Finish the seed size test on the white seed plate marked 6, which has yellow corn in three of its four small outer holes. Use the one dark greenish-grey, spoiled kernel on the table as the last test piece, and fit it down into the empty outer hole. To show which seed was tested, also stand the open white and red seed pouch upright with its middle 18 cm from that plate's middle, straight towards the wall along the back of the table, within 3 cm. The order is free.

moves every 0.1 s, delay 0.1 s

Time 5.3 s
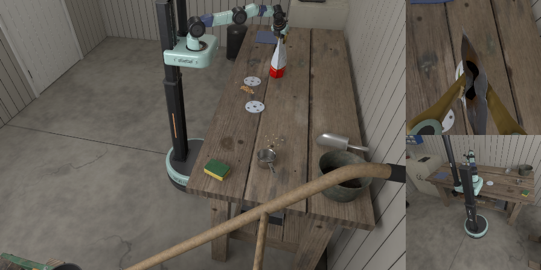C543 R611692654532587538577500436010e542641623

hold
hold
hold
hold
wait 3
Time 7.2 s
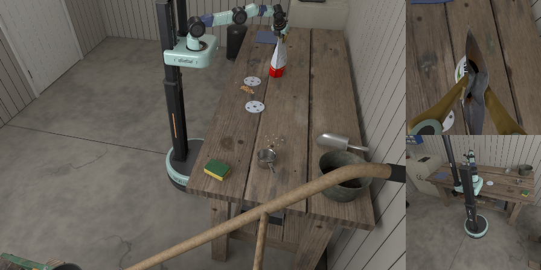C543 R611691654532587538577500436001e542641623

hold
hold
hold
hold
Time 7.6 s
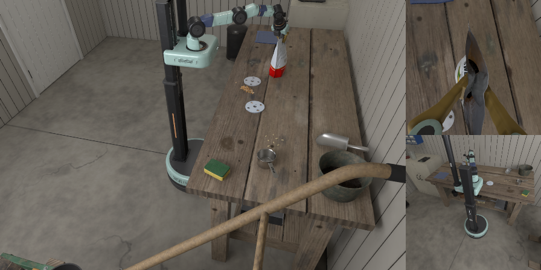C543 R611691654532587538577500436001e542641623

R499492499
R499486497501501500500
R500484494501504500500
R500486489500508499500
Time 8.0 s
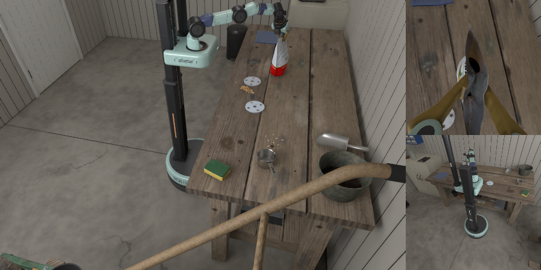C543 R611688653532587538576500435001e542639622

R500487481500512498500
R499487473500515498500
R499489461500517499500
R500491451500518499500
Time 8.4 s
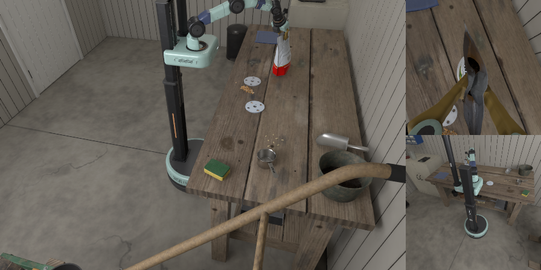C543 R611683645540586532563499422001e538626620

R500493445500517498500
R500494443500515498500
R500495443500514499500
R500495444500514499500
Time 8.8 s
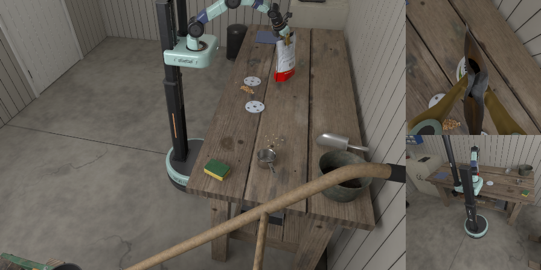C543 R610681622548585523543499410001e533617612

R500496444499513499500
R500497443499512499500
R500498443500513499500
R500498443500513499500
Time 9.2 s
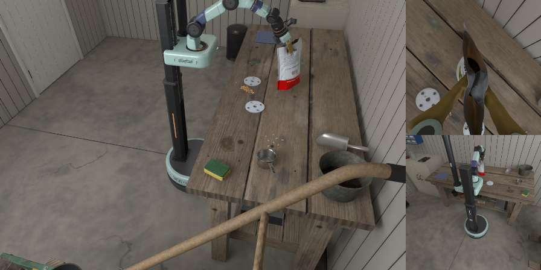C543 R609680598553584513526499403001e531615603

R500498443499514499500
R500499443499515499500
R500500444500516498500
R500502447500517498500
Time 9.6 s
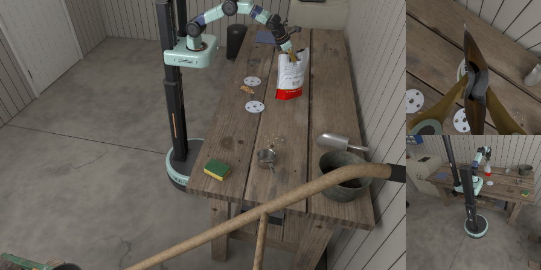C543 R608680574555583503505500400001e530619595

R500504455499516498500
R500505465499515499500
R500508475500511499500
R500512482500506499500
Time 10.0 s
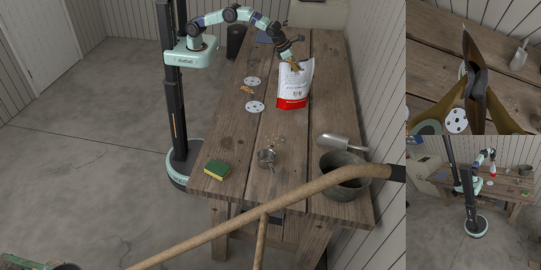C543 R607682557556582491483500401001e531624588

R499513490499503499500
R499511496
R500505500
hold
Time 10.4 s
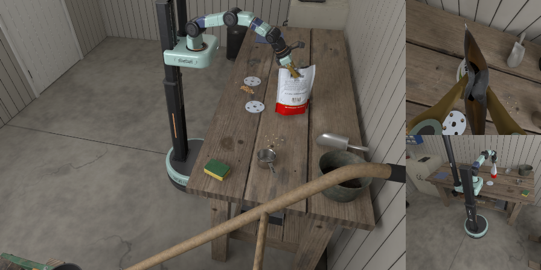C543 R607688553556582488479500402001e532628586

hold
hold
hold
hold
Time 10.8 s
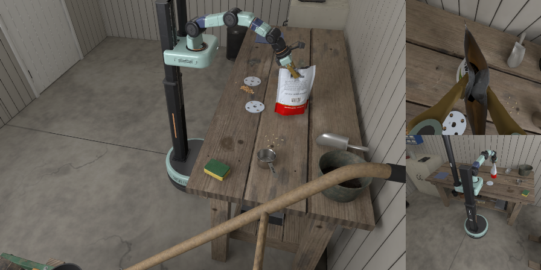C543 R607688553556582488479500402001e532629586

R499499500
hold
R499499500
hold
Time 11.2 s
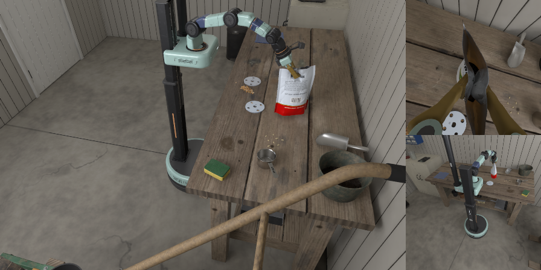C543 R607688553556582488479500402001e532629586

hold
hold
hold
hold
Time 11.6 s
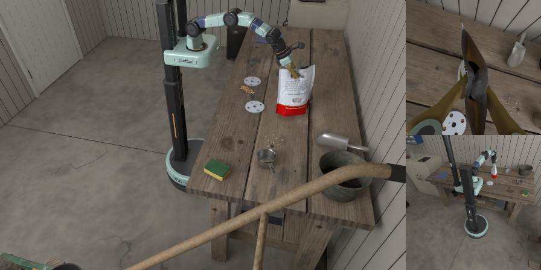C543 R607688553556582488479500402001e532629586

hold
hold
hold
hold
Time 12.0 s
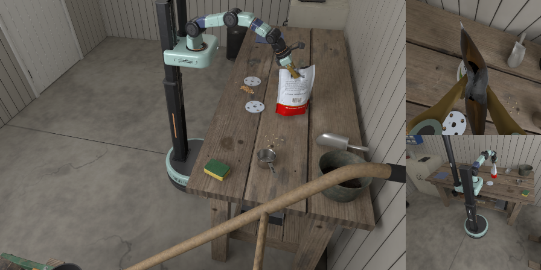C543 R607688553556582488479500402001e532629586

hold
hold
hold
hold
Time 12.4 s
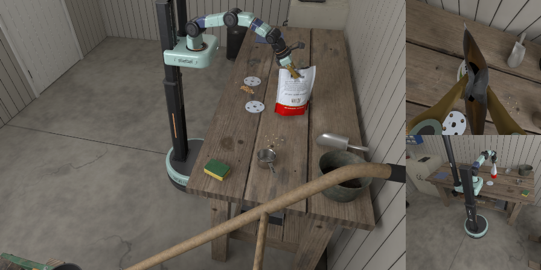C543 R607688553556582488479500402001e532629586

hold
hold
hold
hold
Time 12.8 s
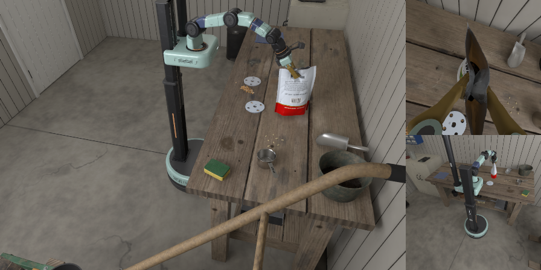C543 R607688553556582488479500402001e532629586

hold
R497501501
R496504501
R496505500
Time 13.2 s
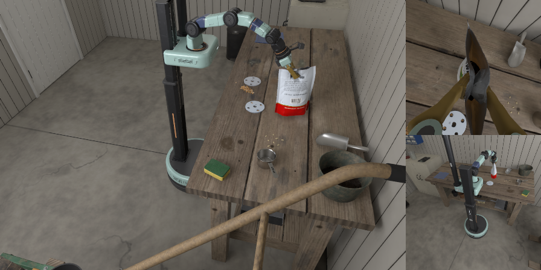C543 R607689553556582488479500402001e532628586

R498505500
hold
hold
hold
